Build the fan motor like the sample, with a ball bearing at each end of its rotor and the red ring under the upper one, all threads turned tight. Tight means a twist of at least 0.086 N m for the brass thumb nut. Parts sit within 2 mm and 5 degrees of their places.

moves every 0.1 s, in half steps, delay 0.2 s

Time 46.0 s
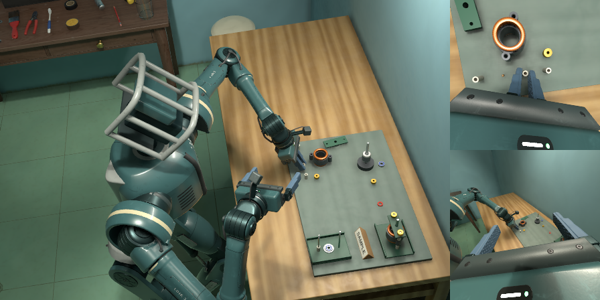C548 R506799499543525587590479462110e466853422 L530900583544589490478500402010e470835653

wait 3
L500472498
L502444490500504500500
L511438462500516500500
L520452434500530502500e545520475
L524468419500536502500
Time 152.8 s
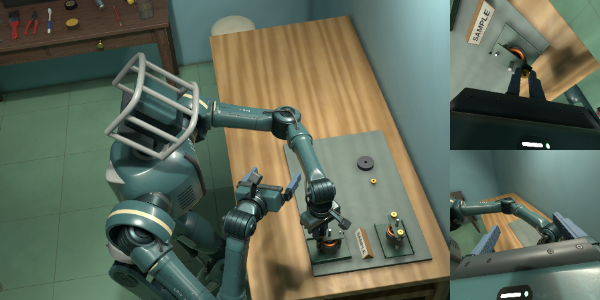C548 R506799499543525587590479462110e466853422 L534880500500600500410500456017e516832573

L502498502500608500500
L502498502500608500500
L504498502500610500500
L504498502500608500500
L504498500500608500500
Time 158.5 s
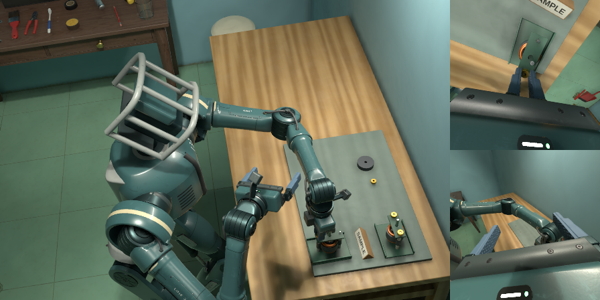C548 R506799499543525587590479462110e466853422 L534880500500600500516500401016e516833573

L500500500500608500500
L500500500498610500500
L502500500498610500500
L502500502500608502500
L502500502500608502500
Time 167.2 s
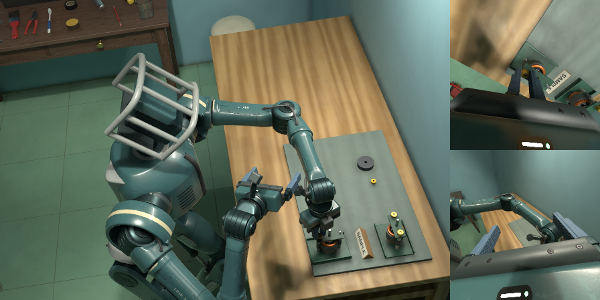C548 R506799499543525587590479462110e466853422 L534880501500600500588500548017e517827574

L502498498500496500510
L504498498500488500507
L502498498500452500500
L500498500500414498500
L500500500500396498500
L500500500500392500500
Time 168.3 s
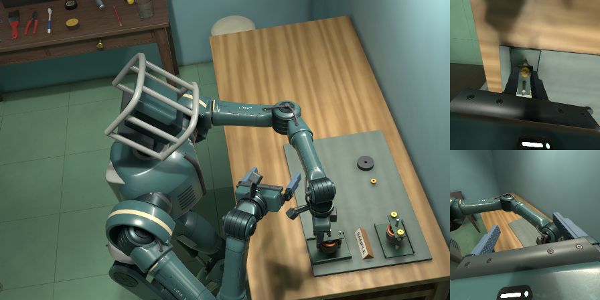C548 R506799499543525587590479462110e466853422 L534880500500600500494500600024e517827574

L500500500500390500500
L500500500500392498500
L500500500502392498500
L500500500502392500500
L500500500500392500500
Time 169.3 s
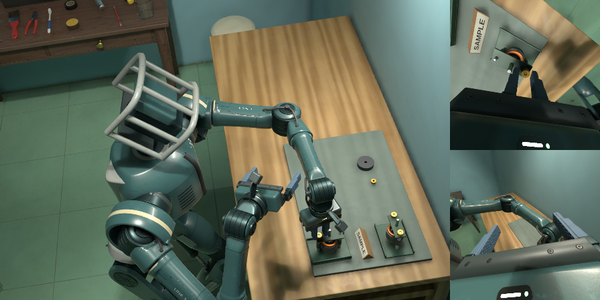C548 R506799499543525587590479462110e466853422 L534880500500600500411500454024e517829574

L500500500502392500500
L500500500500392498500
L500500500500392498500
L500500500500390500500
L500500500502390500500e498512496
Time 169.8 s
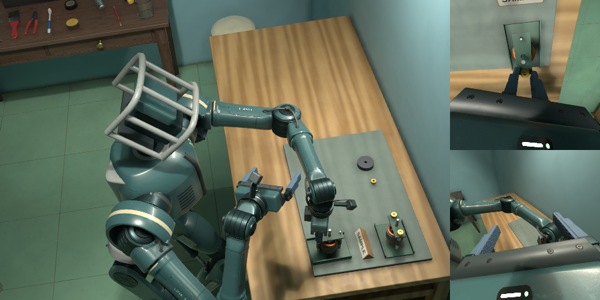C548 R506799499543525587590479462110e466853422 L534880500500600500490500400024e516830574

L500502500502392500500
L500502500502400500487
L500500500500438500500
L500498500500486500500
L502498500498544500500
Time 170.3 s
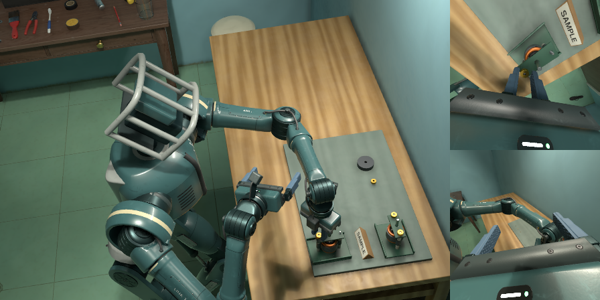C548 R506799499543525587590479462110e466853422 L534880500500600500577500436021e516833573

L502498500498586500500
L502498500498606500493
L502498500500608500500
L502498500500608500504
L500498500498608500500
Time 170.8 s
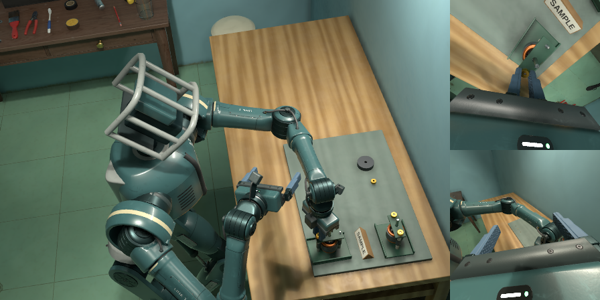C548 R506799499543525587590479462110e466853422 L534880500499600500544500410016e516832574

L500498500498608500500
L502498500498608500500
L502498500498608500500
L502498500498608500500
L502498500498608500500
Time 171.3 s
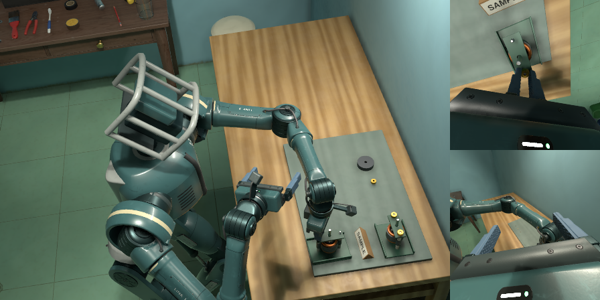C548 R506799499543525587590479462110e466853422 L534880500500600500450500414016e516830574

L502498500500608500500
L502498500500608500500
L502498500498608500500
L502498500498608500500
L502498500498608500500
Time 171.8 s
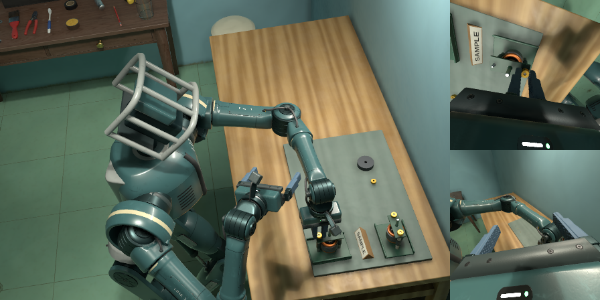C548 R506799499543525587590479462110e466853422 L534880500500600501400500495016e517829574

L502498500498610500500
L504498500498610500500
L504498500500608500500
L504498500500600500500
L504498500498564498500
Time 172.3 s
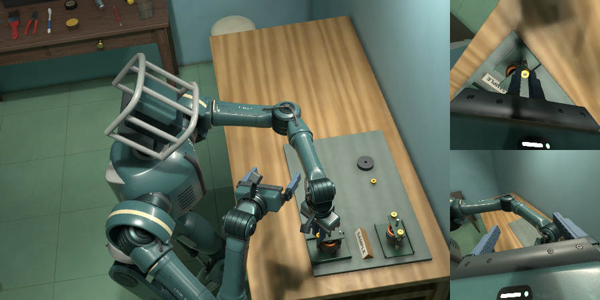C548 R506799499543525587590479462110e466853422 L534880500499600500442500581016e517828574

L504498500498524498500
hold
hold
L500500500500500500500
hold
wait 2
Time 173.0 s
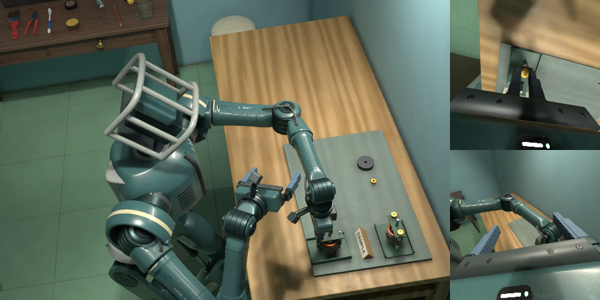C548 R506799499543525587590479462110e466853422 L534880500500600500487500599016e517827574

L502498500500496500510
L504498500500486500508
L502498500500452498500
L500500500502416498500
L500500500502396500500
L500500500500392500500
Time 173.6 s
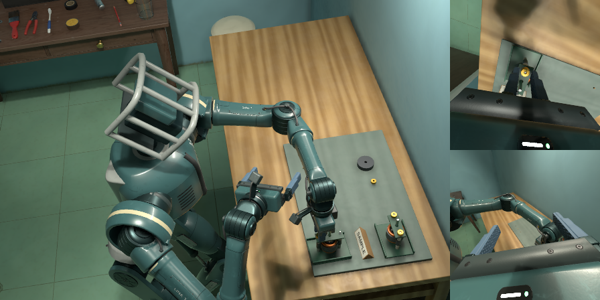C548 R506799499543525587590479462110e466853422 L534880500500600500471500596024e517827574

L500500500500392500500
L500500500500392500500
L500500500500390500500
L500500500502392498500
L500500500502392498500
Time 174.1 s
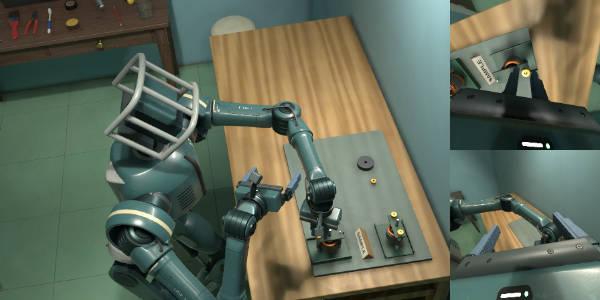C548 R506799499543525587590479462110e466853422 L534880500500600500405500530024e517828574

L498500500500392500500
L500500500500392500500
L500500500502392500500
L500502500502392500500
L500502500500392500500
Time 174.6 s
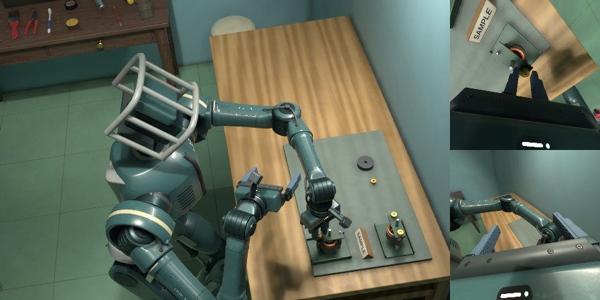C548 R506799499543525587590479462110e466853422 L534879500500600500423500437024e517829574

L500500500500392498500
L500500500502392498500
L500500500502390500500
L500500500500392500500
L500500500500392500500
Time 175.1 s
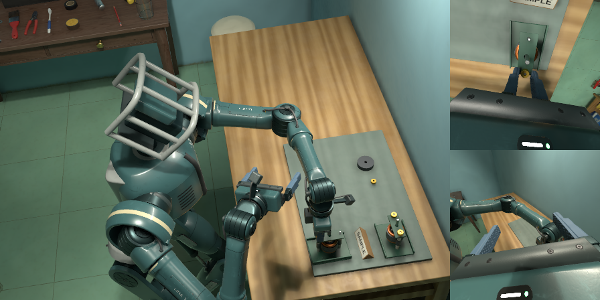C548 R506799499543525587590479462110e466853422 L534880500500600500511500401024e516830574

L500500500500398500487
L500500500502438500500
L498500500502488500500
L502500500500542500500
L502500500498584500500
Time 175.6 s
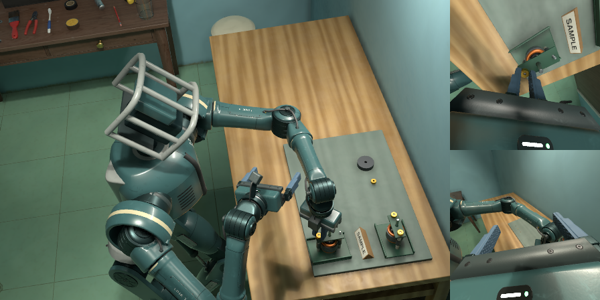C548 R506799499543525587590479462110e466853422 L534880500500600500582500443016e516831574

L500500500498604500493
L500500500498610500500
L500500500498610500504
L500500500498608500500
L500500500500608500500
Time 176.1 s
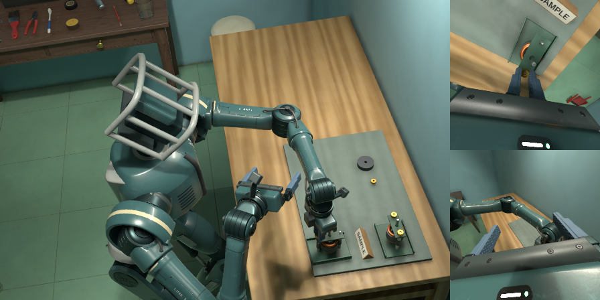C548 R506799499543525587590479462110e466853422 L534880500500600500526500404016e516830574

L500498500500608500500
L500498500500608500500
L500498500500608500500
L502498502498608502500
L502498502498608502500
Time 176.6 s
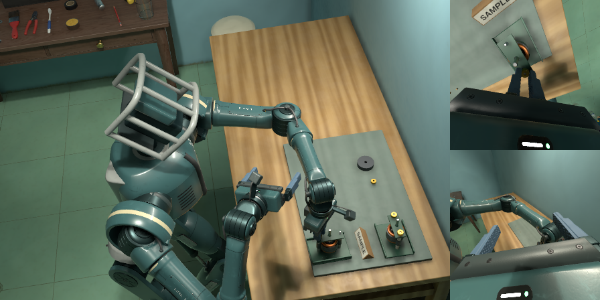C548 R506799499543525587590479462110e466853422 L534880500500600500434500425016e517829574

L502498502500608500500
L502498502500608498500
L502498502500608500500
L502498502500608500500
L504498502500610500500
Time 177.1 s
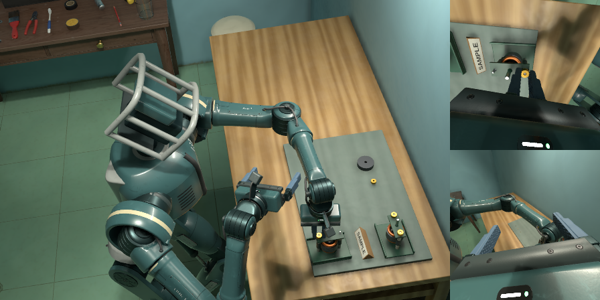C548 R506799499543525587590479462110e466853422 L534880500500600500401500515016e517828574

L504498502498608500500
L504498500498608500500
L504498500500602500500
L502498498500566498500
L500498498500526500490
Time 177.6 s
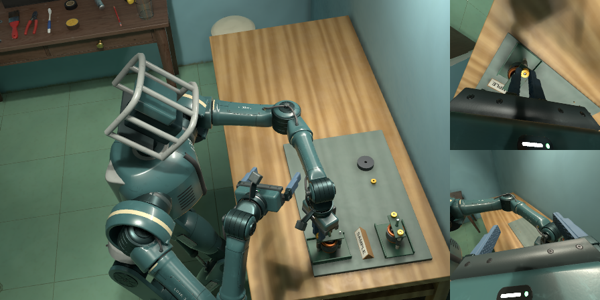C548 R506799499543525587590479462110e466853422 L534880501499600500458500591017e517827574

hold
hold
hold
hold
L500498498498544500500
L500498498498580500500
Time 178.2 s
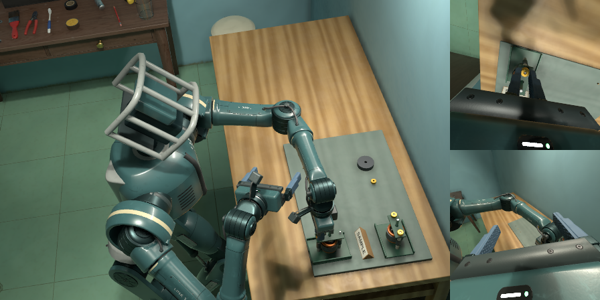C548 R506799499543525587590479462110e466853422 L534880501500600500486500599017e517827574

L500498498498562500500
L500500500500524500500
L500500500500506500504
hold
hold
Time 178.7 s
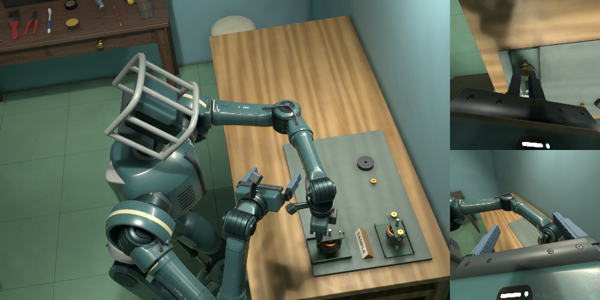C548 R506799499543525587590479462110e466853422 L534880500500600500524500597016e517827574

hold
hold
L500500500500544500500
L500500500500580500500
L500500500500562500500
L498500502500524500490
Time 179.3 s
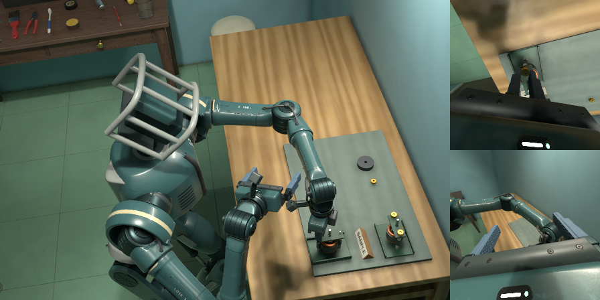C548 R506799499543525587590479462110e466853422 L534880500500600500543500590017e517826574

hold
hold
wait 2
L498500502502544502500
L498500502500580502500
L498500504500562500500
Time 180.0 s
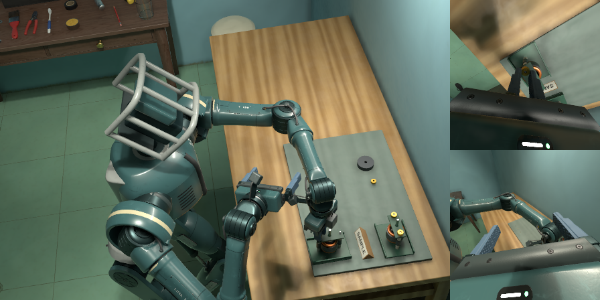C548 R506799499543525587590479462110e466853422 L535880500500600499559500580017e517826574

hold
L498500504502504500504
L500500504
hold
hold
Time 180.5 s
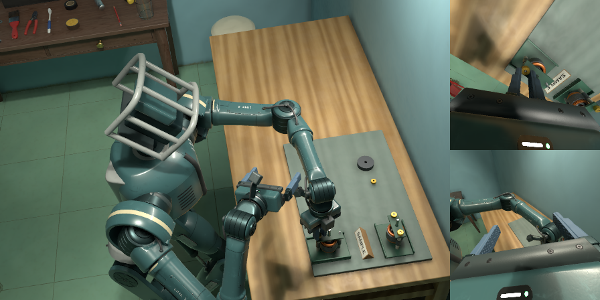C548 R506799499543525587590479462110e466853422 L534880500500600499586500551016e517826574

hold
L500500504502496500510
L500500504502486500508
L500500500500452500500
L500500500500418500500
L500500500500400500500
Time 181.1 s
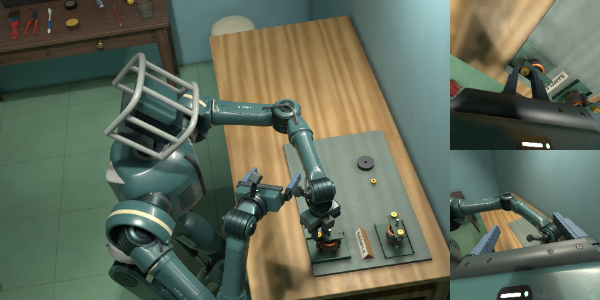C548 R506799499543525587590479462110e466853422 L534880500500600500584500554025e517826574

L500500500500394500500
L500500500500394500500
L500500500500396500500
L500500500502396500500
L500500500502394500500
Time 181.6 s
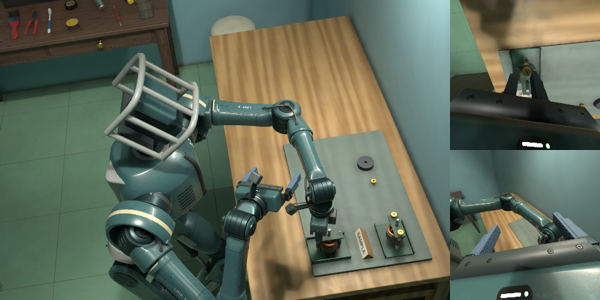C548 R506799499543525587590479462110e466853422 L534880500500600500513500599024e517826574

L500500500500394500500
L500500500500396500500
L500500500500396500500
L498500498500402500487
L500500498500440498500
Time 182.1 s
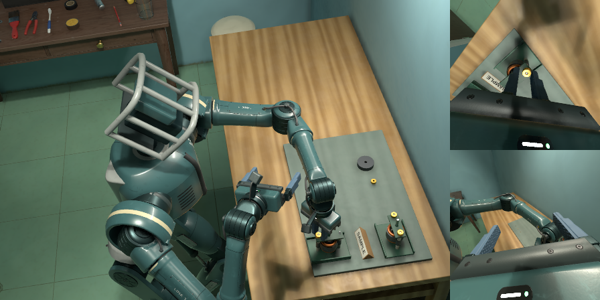C548 R506799499543525587590479462110e466853422 L534880501500600500426500567024e517827574

L500500500500486500500
L504500500500540500500
L504500500500574500500
L504500500498558498493
L506500500498524498500
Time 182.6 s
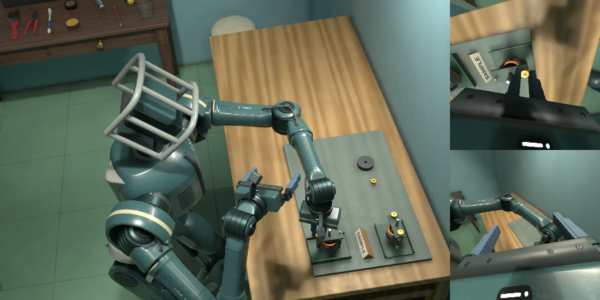C548 R506799499543525587590479462110e466853422 L534880500499600500408499539017e517827574

hold
L506500500
L506500500500510498500
L506500500500546498500
L506500500500576498500
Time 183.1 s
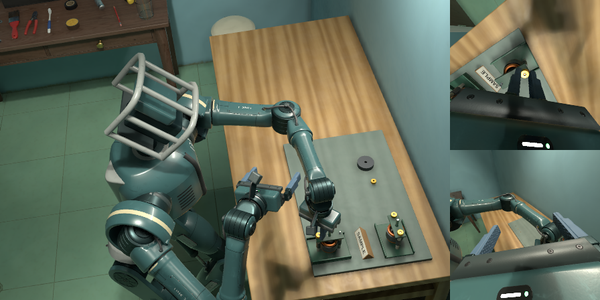C548 R506799499543525587590479462110e466853422 L533880500499600500420500560017e517827574

L506500500500560500500
hold
L506500498498506498500
hold
hold
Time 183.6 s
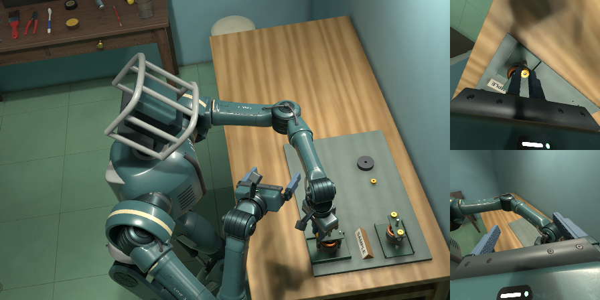C548 R506799499543525587590479462110e466853422 L534880501499600501449499586016e517827574

L504500498500544498500
L504500498498580498500
L504500496498564500500
L504500498498528500500
hold
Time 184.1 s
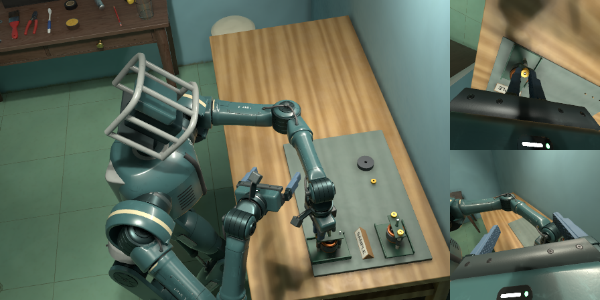C548 R506799499543525587590479462110e466853422 L534880501500600500475500597017e517827574

hold
L504500498500544498500
L504500496498582498500
L504500496498564498500
hold
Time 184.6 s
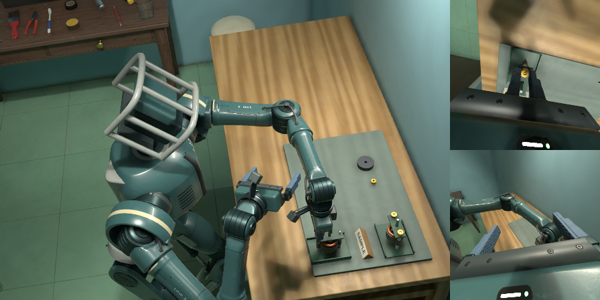C548 R506799499543525587590479462110e466853422 L534880501499600500497500600017e517826574

L504500498500506498500
hold
hold
L504500498500544500500
L504500498498582500500
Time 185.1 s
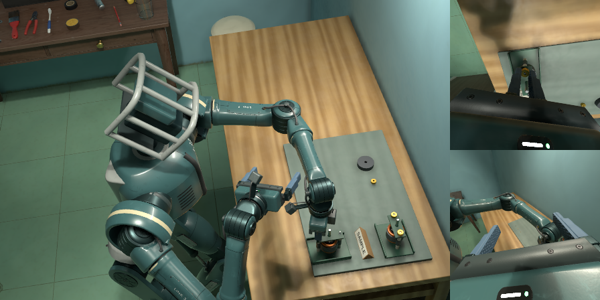C548 R506799499543525587590479462110e466853422 L534880501500600500524500597016e517826574

L502500498498566500500
hold
hold
hold
L500498502500502500510
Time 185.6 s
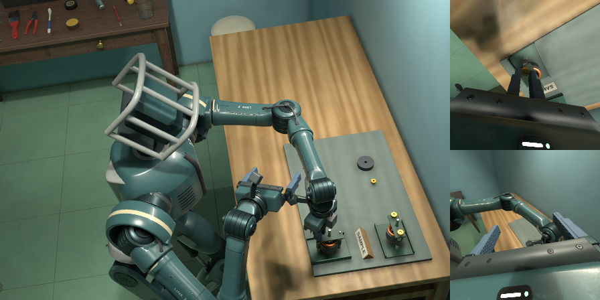C548 R506799499543525587590479462110e466853422 L534880500500600500559501580017e517826574

L500498502500502500507
hold
hold
hold
hold
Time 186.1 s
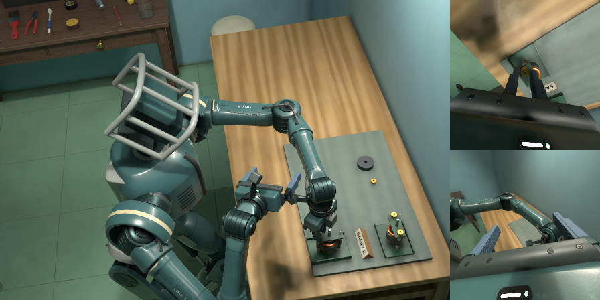C548 R506799499543525587590479462110e466853422 L534879500500600500560501580024e517826574

L500500500502458500500
L500500500502414500500
L500500500502396500500
L500500500502396500500
L500500500500396500500
L500500500500396500500
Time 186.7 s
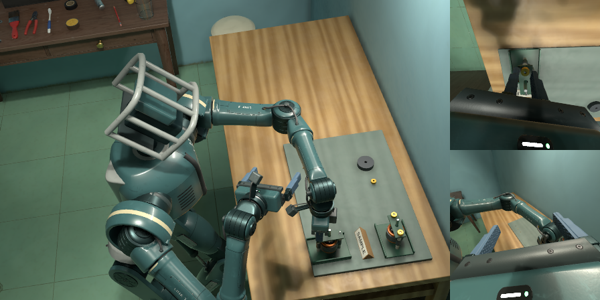C548 R506799499543525587590479462110e466853422 L534879500499600500506500600024e517826574

L500500500502396500500
L500500500502396500500
L500500500502396500500
L500502500500394500500e500510502
L500502500500394500500
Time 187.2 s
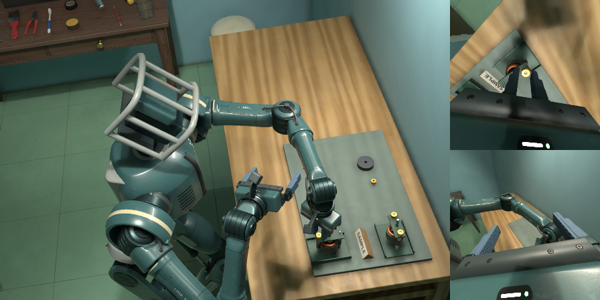C548 R506799499543525587590479462110e466853422 L534879500499600500422499562024e517827574

L500500500502396500500
L500498500502396500500
L498496498502402500500
L500474500500438500500
L502448502500476500500
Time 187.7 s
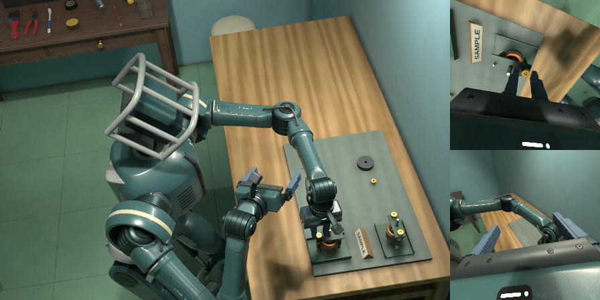C548 R506799499543525587590479462110e466853422 L534879500499600500404499472024e517828574

L514428514498492498500
L525428531494494494518
L543460553490490490500
L558500567486484488500
L564528574486482488500
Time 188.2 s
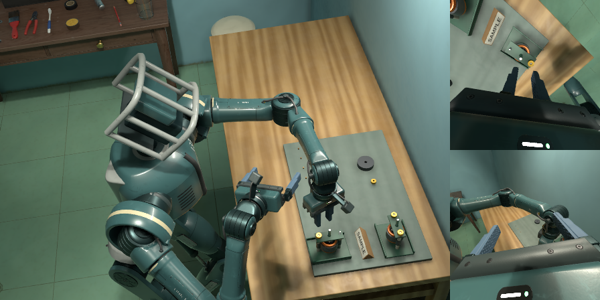C548 R506799499543525587590479462110e466853422 L538865505502600496413500452033e517822577

L564538574486482486500
L562542573486482486500
L562542575486482486500
L562540575486482488500
L562540573486482488500
